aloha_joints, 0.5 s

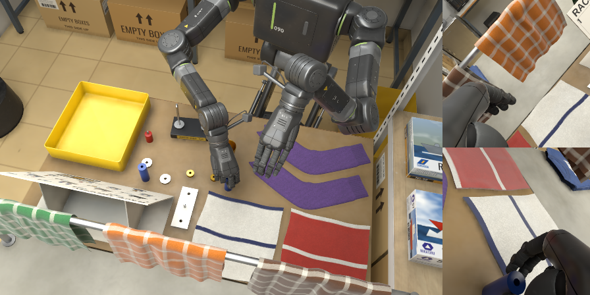R joints 76 16 -79 75 68 -55 9, 567 42 73, 0 0 -100, 64 76 0, 20, tips 15 29 124, 24 65 125, 6 64 125, -10 40 62, -21 40 56. L joints 82 18 -34 84 37 -112 32, 584 157 341, 0 0 -100, -100 0 0, 96, tips 15 12 123, 21 -106 124, 4 -106 125, -13 -107 122, -28 -104 102. Torso joints 292. Base. Camera 1099 304 1173, -47 -26 -84, -50 87 1
[1.430, 0.310, -0.585, 1.471, 0.645, -1.947, 0.556, 1.00, 0.015, 0.012, 0.123, 0.021, -0.106, 0.124, 0.004, -0.106, 0.125, -0.013, -0.107, 0.122, -0.028, -0.104, 0.102, 1.329, 0.274, -1.382, 1.312, 1.181, -0.967, 0.165, 0.21, 0.015, 0.029, 0.124, 0.024, 0.065, 0.125, 0.006, 0.064, 0.125, -0.010, 0.040, 0.062, -0.021, 0.040, 0.056, 0.292, 0.000, 0.000, 0.000]

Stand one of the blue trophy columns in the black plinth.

[1.430, 0.310, -0.585, 1.471, 0.645, -1.947, 0.556, 1.00, 0.015, 0.012, 0.123, 0.021, -0.106, 0.124, 0.004, -0.106, 0.125, -0.013, -0.107, 0.122, -0.028, -0.104, 0.102, 1.345, 0.275, -1.373, 1.320, 1.189, -0.986, 0.169, 0.05, 0.016, 0.041, 0.121, 0.023, 0.058, 0.123, 0.006, 0.058, 0.123, -0.010, 0.041, 0.057, -0.021, 0.041, 0.052, 0.292, 0.000, 0.000, 0.000]
